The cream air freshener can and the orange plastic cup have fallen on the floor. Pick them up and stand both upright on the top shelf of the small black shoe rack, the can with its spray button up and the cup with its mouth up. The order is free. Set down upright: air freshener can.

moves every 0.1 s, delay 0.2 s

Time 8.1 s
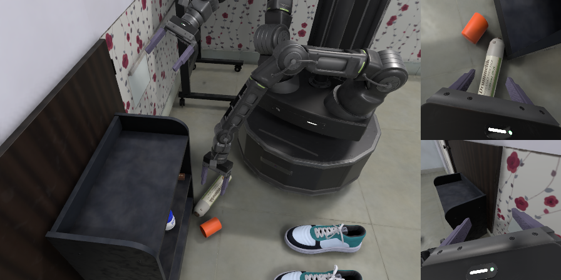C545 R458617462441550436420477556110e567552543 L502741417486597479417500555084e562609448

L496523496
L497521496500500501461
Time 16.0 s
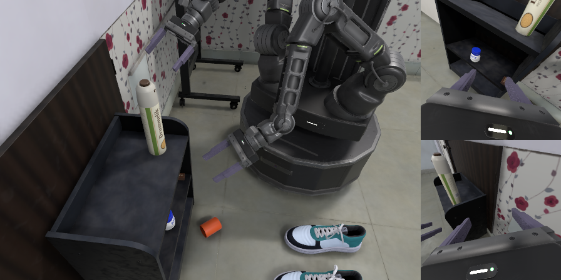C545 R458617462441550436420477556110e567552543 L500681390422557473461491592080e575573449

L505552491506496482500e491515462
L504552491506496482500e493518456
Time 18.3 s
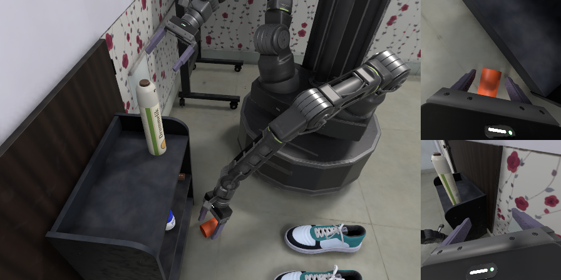C545 R458618461441550436420477556110e567552543 L497751377472594481445500583080e572627406

L499501500500500500500
hold
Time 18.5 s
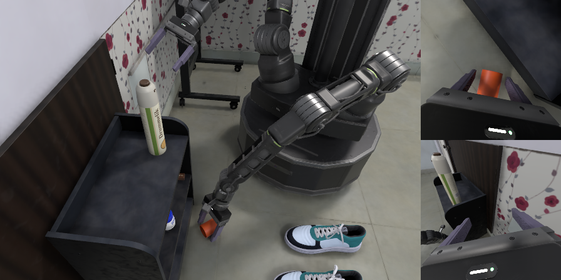C545 R458618461441550436420477556110e566552543 L496754377471594481445500583070e572629406

hold
L501499500500500500495
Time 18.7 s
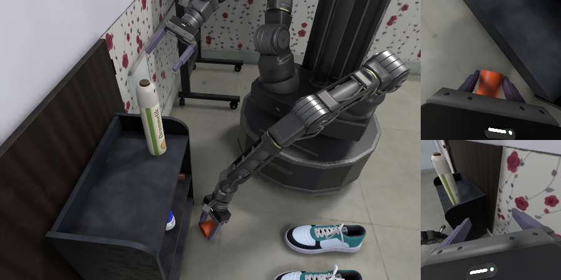C545 R458618461441550436420477556110e566552543 L496754377471594481445500583052e572629406

hold
hold
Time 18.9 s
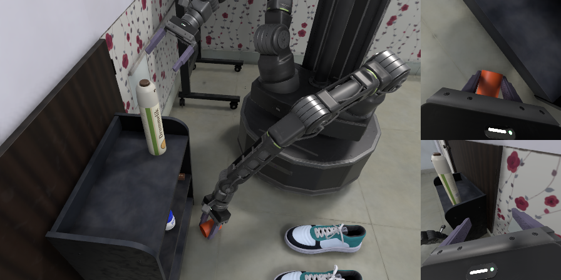C545 R458618461441550436420477556110e566552543 L496754377472594481445500583051e572629406

hold
L501492500
L501483500
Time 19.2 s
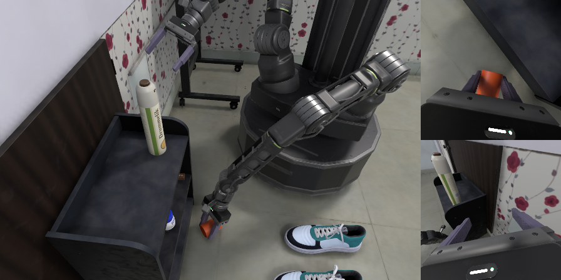C545 R458618461441550436420477556110e566552543 L496754377472594481445500583051e572629406

L500472499500500501500
L500463499500501503500
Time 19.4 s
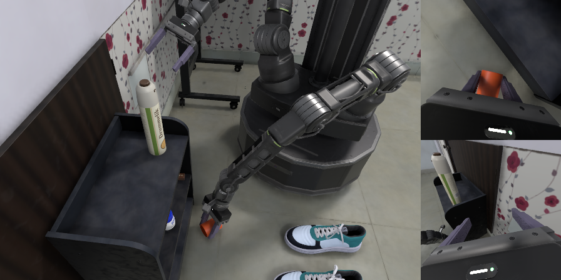C545 R458618461441550436420477556110e566552543 L496749377471594481445500583051e572625405

L499455496499503508500
L497451494498505512500
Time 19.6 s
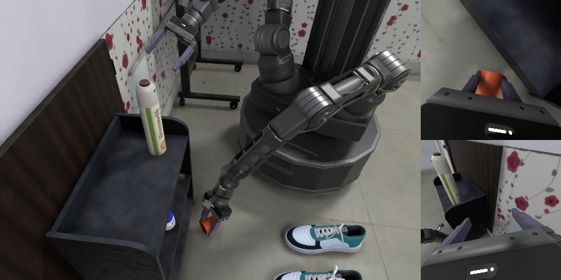C545 R458618461441550436420477556110e566552543 L496740376467593481446499584051e572616405

L496451493498506515500
L495452493498506516500e501460518
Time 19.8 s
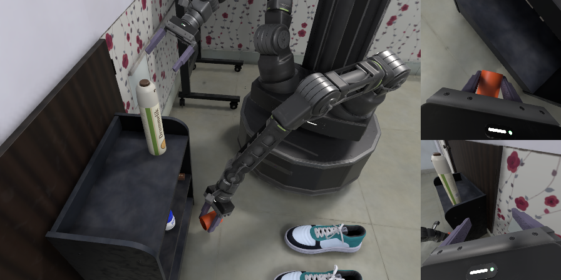C545 R458618461441550436420477556110e566552543 L496732375460590480449496586051e573605406

L495452491497506517500e502467518
L495452490496506517500e504472514
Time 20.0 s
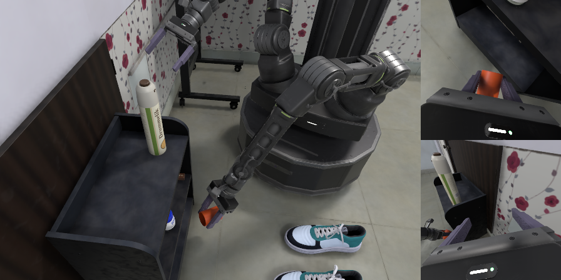C545 R458618461441550436420477556110e566552543 L495722374449584481453491588051e573596410

L495452490496506517500e506477508
L495452490496506517500
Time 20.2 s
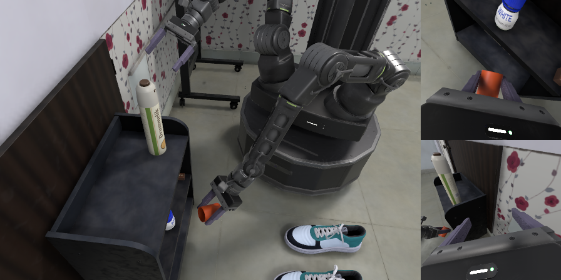C545 R458617461441550436420477556110e566552543 L494711372438576481459489590051e574589413

L496452491496506518500
L497451491496506518500
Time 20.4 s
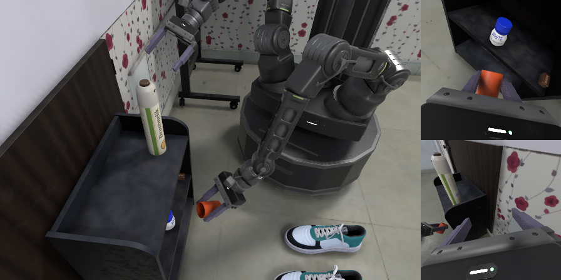C545 R458618461441550436420477556110e566552543 L493698369425564482466486593051e575584414

L497452491496506518500
L497452491496505517500
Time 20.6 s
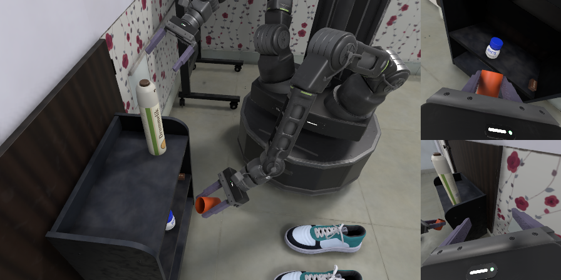C545 R458618461441550436420477556110e567552543 L492690367419556483470486594051e578581413

L498452492496505517500
L499451492495505518500
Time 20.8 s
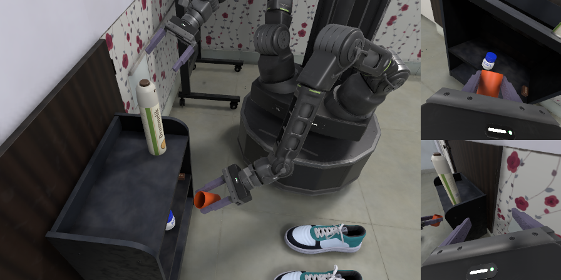C545 R458618461441550436420477556110e567552543 L492680365412544484476485596051e581578411

L499451492495505518500
L498450492495505518500
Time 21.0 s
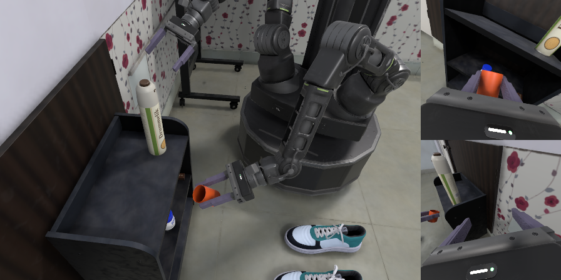C545 R458617461441550436420477556110e567552543 L491666363405529487482487598051e583576409

L496450492495504518500
L494451491495504518500
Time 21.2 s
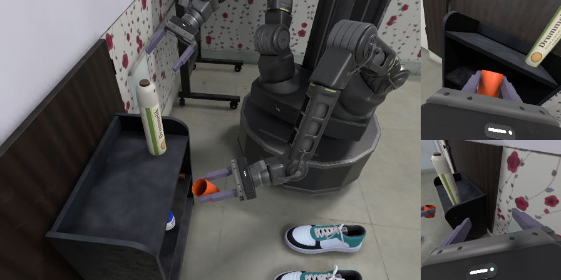C545 R458617461441550436420477556110e567552543 L491658362402519489486488598051e585575407

L490452491496503518500
L486455490496503518500
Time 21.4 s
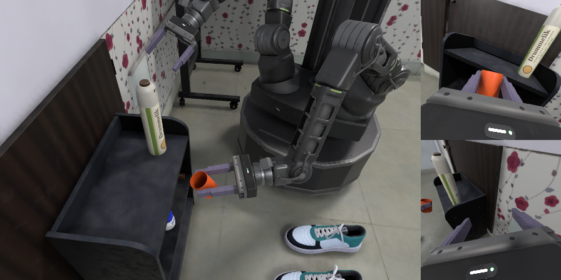C545 R458617461441550436420477556110e567552543 L490647360401506491491490599051e587575405

L478460490495503518500
L470468489495502518500
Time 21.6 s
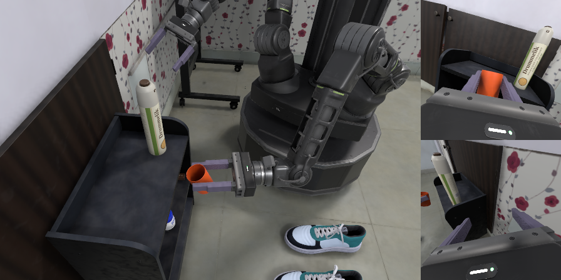C545 R458617461441550436420477556110e567552543 L487637358401492493494493600051e587577403

L462479488496502516500
L457489488496501513500
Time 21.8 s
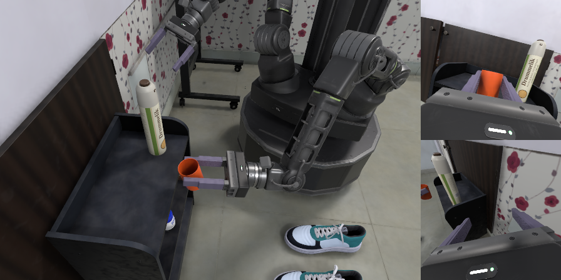C545 R458617461441550436420477556110e567552543 L480630355402479496497496600051e585583401

L460500490498500508500
L468508492500499504500
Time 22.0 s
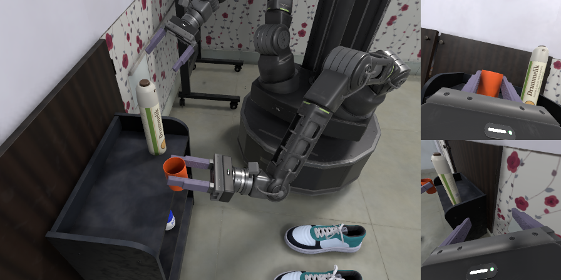C545 R458618461441550437420477556110e567552543 L468627352406467499499500600051e581594398

L479513495
L489513497
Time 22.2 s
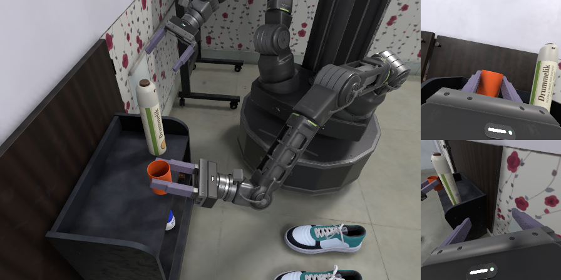C545 R458617461441550437420477556110e567552543 L463629350406465499499500600051e578604397

L496508499
L499503500
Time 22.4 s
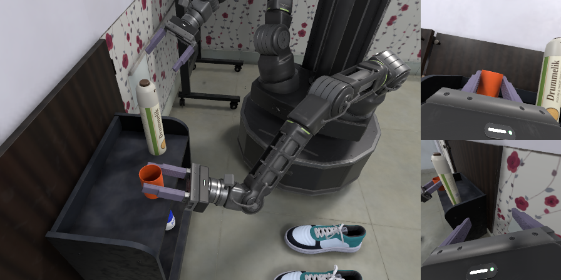C545 R458618461441550436420477556110e567552543 L460632349406465498498500600051e577609397

hold
hold
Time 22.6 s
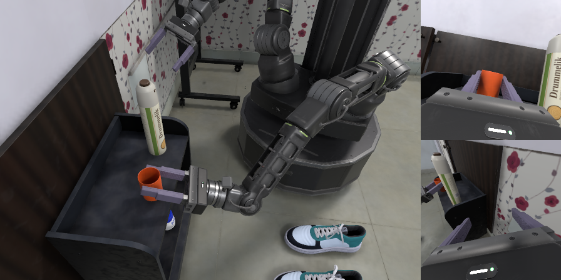C545 R458617461441550436420477556110e567552543 L460633350406465498498500600051e577610397

L501505500
L501510500
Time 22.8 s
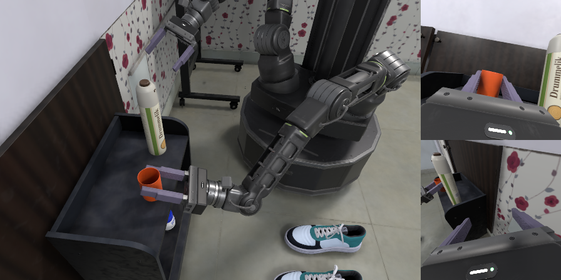C545 R458617462441550436420477556110e567552543 L460633350406465498498500600051e577610397

L501512500
L501510500
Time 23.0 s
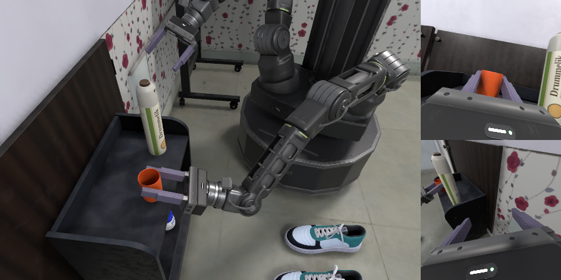C545 R458617461441550436420477556110e567552543 L460635349406466498498500600051e577612397

L501507500
L500505501
